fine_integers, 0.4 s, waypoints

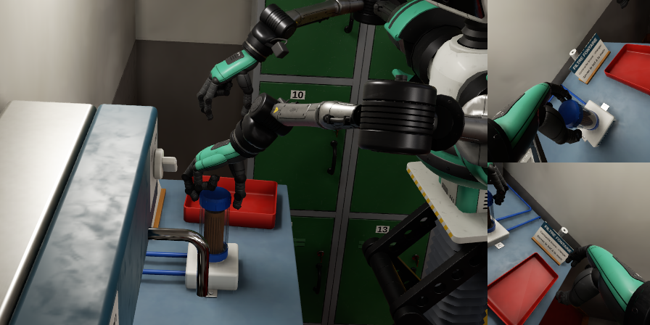R 433 -291 220, 0 0 -100, 100 8 0, 62, tips 15 8 124, 24 86 126, 6 85 125, -10 40 66, -21 39 60. L 479 -5 174, -1 1 -100, -87 50 1, 66, tips 15 -6 124, 24 -87 125, 6 -87 125, -10 -41 66, -21 -39 59. Base. Camera 614 1205 885, -13 -88 -46, -99 12 5
43293,-29083,22027,-21218,-23100,-10,6215,1510,824,12422,2376,8570,12553,581,8509,12530,-982,4000,6630,-2124,3911,5989,47862,-484,17419,-15688,27186,244,6566,1493,-645,12417,2399,-8688,12522,612,-8734,12549,-985,-4060,6576,-2145,-3887,5937,0,0,0

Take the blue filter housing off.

43275,-29132,22016,-21222,-23099,-8,6276,1528,766,12425,2373,8590,12553,581,8520,12534,-984,4004,6564,-2099,3914,6001,48093,-416,17331,-7193,30585,75,6574,1473,-598,12407,2402,-8692,12519,613,-8825,12597,-986,-4059,6584,-2056,-3891,5929,2,8,1
